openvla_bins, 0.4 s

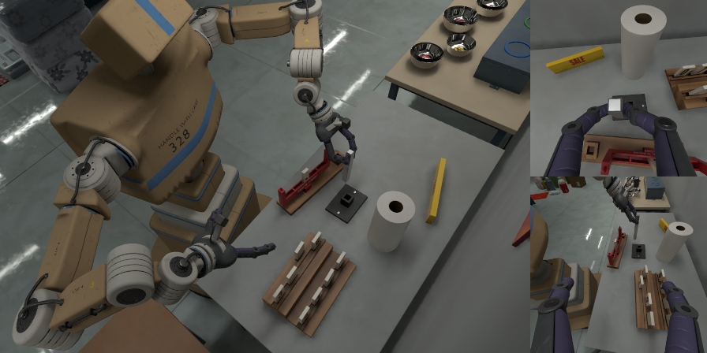R -49 120 811, 45 -22 87, 82 48 -31, 126, tips 0 -74 146, 0 74 147. L 239 -53 1044, 55 73 40, -66 67 -34, 10, tips 0 11 145, 0 -15 146. Base. Camera 1706, -10 -55 -83

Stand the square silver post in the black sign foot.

128 128 128 128 128 128 255 128 128 128 128 128 128 131 159 118 127 125 122 0 128 128 128 128 128 128 128 128 128
